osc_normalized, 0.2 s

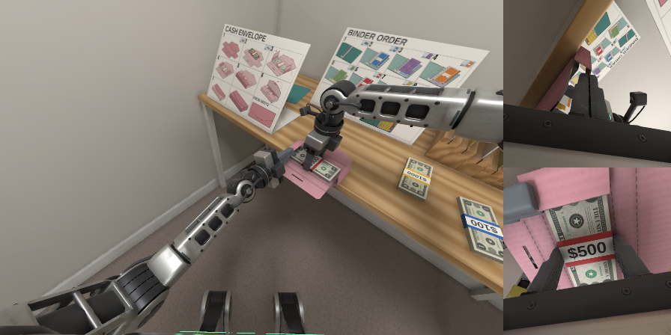R 505 -188 797, 1 0 -100, 71 -70 1, 65. L 527 -111 811, 72 -70 0, 29 30 91, 0. Base. Camera 117 2 1200, 66 1 -75, 2 -100 0

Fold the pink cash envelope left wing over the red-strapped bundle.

[0.000, 0.000, 0.000, 0.000, 0.000, 0.000, -0.02, -0.043, -0.043, -0.010, 0.054, -0.051, -0.001, 0.99, 0.000, 0.000, 0.000]
